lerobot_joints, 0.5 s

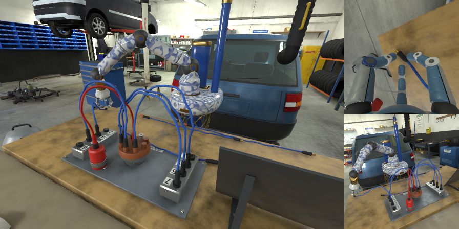R joints 53 57 -5 77 -29 48 -74, 297 -528 50, -33 -26 -91, 70 57 -42, 27, tips 0 -22 146, 19 11 146, -19 11 146. Torso joints 584. Base. Camera 1044 318 432, -84 -37 -39, -42 91 3
{"j1.pos": 52.6, "j2.pos": 57.4, "j3.pos": -4.6, "j4.pos": 76.6, "j5.pos": -28.6, "j6.pos": 48.2, "j7.pos": -74.5, "grip.pos": 19, "thumb_x.pos": 0.0, "thumb_y.pos": -21.5, "thumb_z.pos": 146.3, "index_x.pos": 18.7, "index_y.pos": 11.1, "index_z.pos": 146.4, "middle_x.pos": -18.6, "middle_y.pos": 11.1, "middle_z.pos": 146.3, "t1.pos": 584.0, "forward.pos": 0.0, "left.pos": 0.0, "turn_left.pos": 0.0}

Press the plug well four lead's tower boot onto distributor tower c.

{"j1.pos": 53.2, "j2.pos": 57.9, "j3.pos": -4.2, "j4.pos": 75.9, "j5.pos": -28.1, "j6.pos": 48.0, "j7.pos": -75.0, "grip.pos": 19, "thumb_x.pos": 0.0, "thumb_y.pos": -21.2, "thumb_z.pos": 146.8, "index_x.pos": 18.8, "index_y.pos": 11.1, "index_z.pos": 146.4, "middle_x.pos": -17.8, "middle_y.pos": 11.1, "middle_z.pos": 146.9, "t1.pos": 584.0, "forward.pos": 0.0, "left.pos": 0.0, "turn_left.pos": 0.0}
